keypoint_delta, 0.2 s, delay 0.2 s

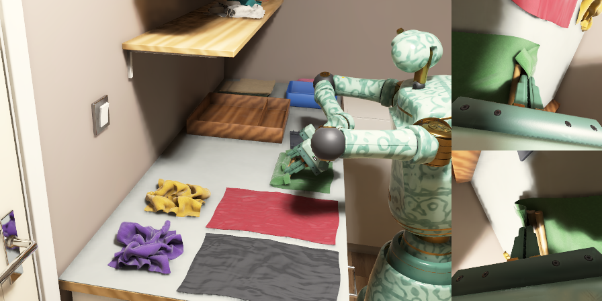R 261 703 1628, -75 64 18, 62 77 -16, 2. L 235 705 1487, -74 65 18, -63 -76 16, 2. Base. Camera 740, 1 39 92, 100 -3 0

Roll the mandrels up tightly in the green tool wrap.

R496495500484481506514518499 L496495502484481503514518495 B500500500
